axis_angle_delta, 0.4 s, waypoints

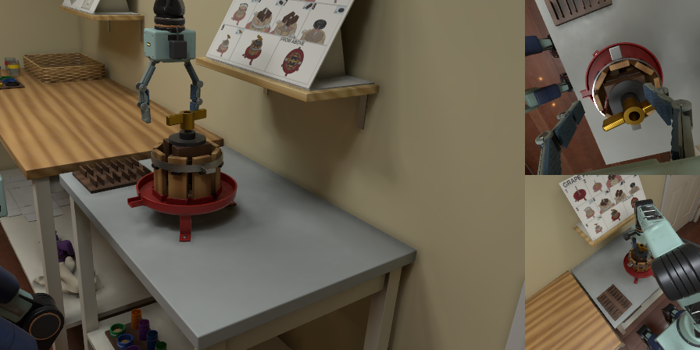R 454 -69 245, -1 0 -100, 100 2 -1, 104. Base. Camera 19 -1106 550, 51 77 -37, 84 -54 5

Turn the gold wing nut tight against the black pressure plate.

position: -1.7 -6.9 -0.1; rotation: 0.30 -0.89 0.33 0.7; gripper: 10.4
base: 0.1 0.1 0.0
